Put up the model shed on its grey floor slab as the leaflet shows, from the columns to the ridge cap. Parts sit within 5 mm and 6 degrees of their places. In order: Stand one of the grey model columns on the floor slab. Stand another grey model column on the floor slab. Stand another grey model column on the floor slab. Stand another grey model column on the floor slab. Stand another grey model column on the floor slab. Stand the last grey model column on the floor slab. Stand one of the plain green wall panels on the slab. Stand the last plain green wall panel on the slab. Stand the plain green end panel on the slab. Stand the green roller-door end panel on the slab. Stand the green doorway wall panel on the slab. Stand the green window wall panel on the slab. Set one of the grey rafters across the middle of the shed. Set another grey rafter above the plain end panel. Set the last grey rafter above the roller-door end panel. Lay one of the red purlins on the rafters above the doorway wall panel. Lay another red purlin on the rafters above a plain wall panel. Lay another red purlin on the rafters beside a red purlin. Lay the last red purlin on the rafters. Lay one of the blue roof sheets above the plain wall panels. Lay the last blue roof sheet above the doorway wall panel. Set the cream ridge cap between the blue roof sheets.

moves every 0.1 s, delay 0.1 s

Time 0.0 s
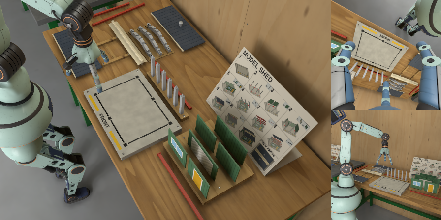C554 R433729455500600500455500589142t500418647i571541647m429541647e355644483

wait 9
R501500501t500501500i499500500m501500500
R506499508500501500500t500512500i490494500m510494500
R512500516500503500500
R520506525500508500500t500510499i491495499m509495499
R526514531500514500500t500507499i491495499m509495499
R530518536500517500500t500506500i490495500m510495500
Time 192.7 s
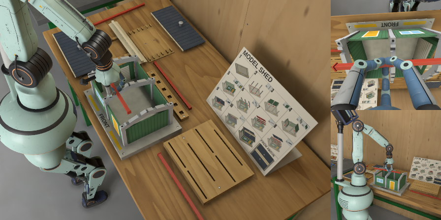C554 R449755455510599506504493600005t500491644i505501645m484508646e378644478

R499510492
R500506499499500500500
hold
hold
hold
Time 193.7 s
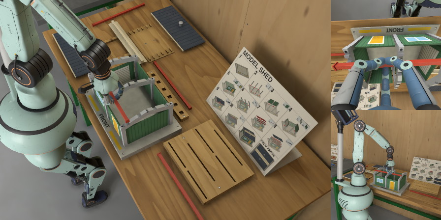C554 R448759450509599506504494600005t500491644i505501645m484508646e381644477

R495503502503499501500
R496503502502499501500
R498503501501499501500
R499504500
R500506500
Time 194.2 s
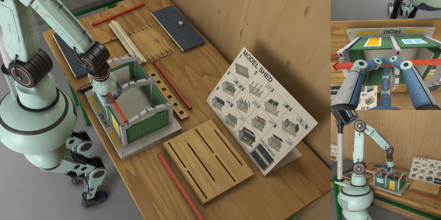C554 R446760451507599509502491600005t500491644i505501645m484508646e382644477

R500506500
R500505500
R500503500
hold
hold
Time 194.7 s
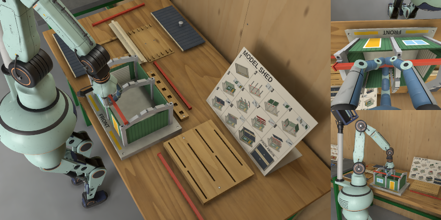C554 R446763451507599509502491600005t500491644i505501645m484508646e384644476

Rt500512493i472496481m531484476
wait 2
R502497501497500506500
R504494501494500512500
R507495500492500516500
R508499498492500515500
R507502498495500509500
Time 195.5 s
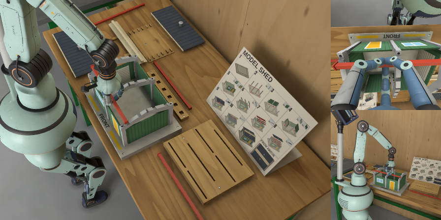C554 R447761451492600502503498600005t500491644i505501645m484508646e389644474

R504504500498500503500
R502503501500500500500
R502502501502500498500
R501503500504500493500
R498503499507500488500
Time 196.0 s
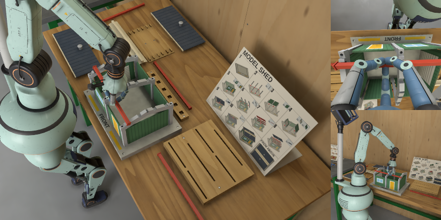C554 R449762450485599498502502600005t500491644i505501645m484508646e395646473

R495504499508500486500
R496504498507500486500t500511493i472497481m532484475
R498502499504500491500
hold
R500501500
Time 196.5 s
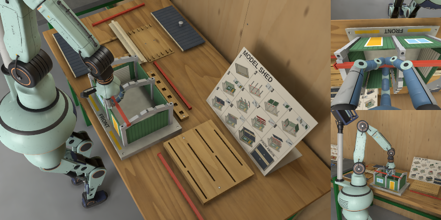C554 R449764450506599509502490600005t500491644i505501645m485508646e387644474

hold
hold
hold
R500494500
R500488500
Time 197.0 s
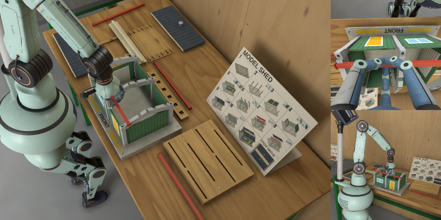C554 R449764450507599510502490600005t500491644i505501645m485508646e387644475

R500488501
R500491500
R500495500
hold
Rt500511495i472497482
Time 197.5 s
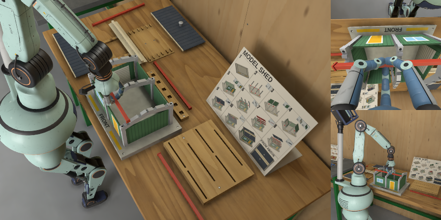C554 R449759450507599509502490600005t500491644i505501645m485508646e384644476

hold
hold
hold
R497501501
R495502501
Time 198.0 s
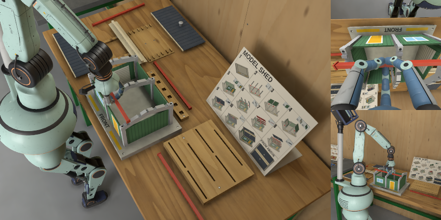C554 R448759450507599509502490600006t500491645i506501645m485508646e384644476

R495502501
R496501501
R497503501
R499505500
R500507500
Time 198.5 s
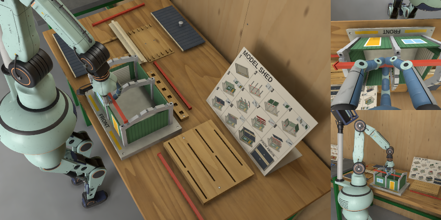C554 R446761451507599509502490600006t500491645i506501645m485508646e382644477

R500507500
R500505500
R500502500500499500500
R500501500
Rt500510494i471498481m532484474
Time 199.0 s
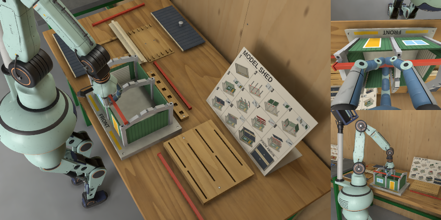C554 R446763451506599509501491600005t500491645i506501645m485508646e384644476

hold
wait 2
R501497501498500506500
R503494502494500513500
R507495500492500516500
R510499498492500515500
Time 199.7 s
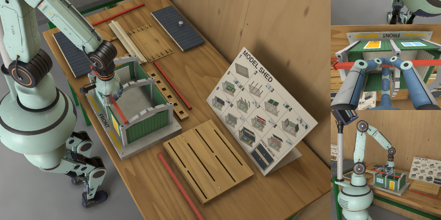C554 R447761451494600504501496600005t500491644i505502645m484508646e387644475

R507502498495500509500
R503504499
R501503501t500516489i474487478m528485481
R502502502501500497500
R501503501504500492500
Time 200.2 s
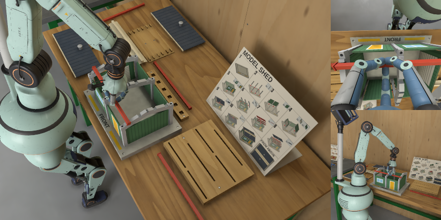C554 R449762450484599498501503600005t500491644i506501645m484508646e396646473

R499503499507500488500
R496503498509500486500
R496503498508500487500
R497502498504500492500
R499500499501500497500i474489479
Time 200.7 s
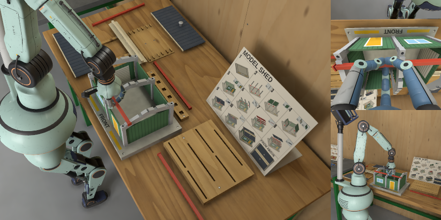C554 R449764450505599510501490599005t500491644i506500645m484508646e389644474

hold
R500500500
hold
hold
R500501500
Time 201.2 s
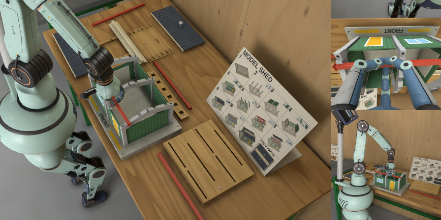C554 R449764450506599510501490599005t500491644i506500645m484508646e388644474

R500502500t500512493i480492485m522488486
R500502500t500504498i493497496m508496497
Rt500499500i501500500m499500500
Rt500497500i502502500m498501500
Rt500495500i504502500m497502500
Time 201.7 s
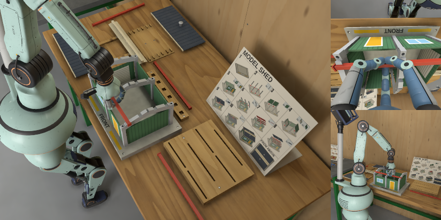C554 R449765450506599510501490599009t500490644i507501645m482509646e388644474

Rt500493501i511508501m495504500
Rt500492502i512510501
Ri508507501m500501500
R500498500t500492501i507505500m499501500
R500489500t500494501i504503501m500501500
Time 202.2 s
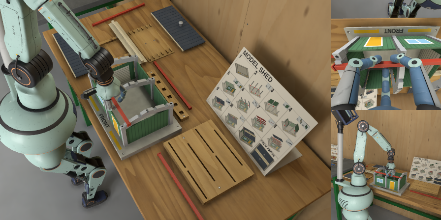C554 R449765450506599510501490599028t500480646i519510646m478512646e388644474

R500479501
R501475505
R502476511
R504482523500502501500
R507488536500504501500
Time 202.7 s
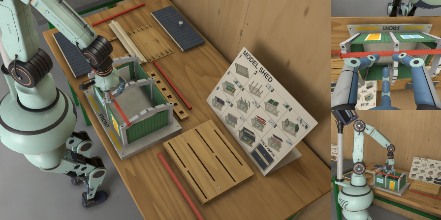C554 R449754453506599510501490599035t500475647i522512647m478513646e381644477

R508497547500507501500
R509503552501510501500
R510505554501512501500
R510506555501513501500
R510506555501513501500
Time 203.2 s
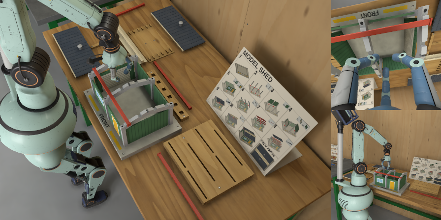C554 R454753479505600508518491598035t500475647i522513647m478513646e377643476

R510506555501513501500
R510507555501514501500
R509507555501514501500
R509506556501513501500
R508506557501513501500
